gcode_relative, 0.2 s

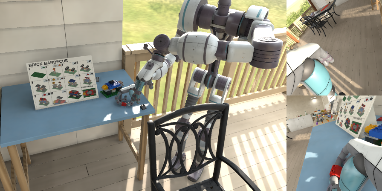R 450 -411 782, 65 30 -70, 46 -89 5, 15, tips 25 33 133, 26 81 135, 9 56 79. L 682 -127 1126, 0 0 -100, -100 0 0, 119, tips 21 13 152, 30 -130 154, 6 -130 154. Base. Camera 1585 393 1803, -72 -42 -56, -54 84 7

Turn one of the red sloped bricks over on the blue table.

T1 G91 G1 X0.0 Y0.0 Z0.0 A0.0 B0.0 C0.0 S15.0
T1 M100 (thumb) 0.6 -0.9 -0.2
T1 M100 (index) 0.1 1.6 0.1
T1 M100 (middle) 0.0 0.0 -1.2
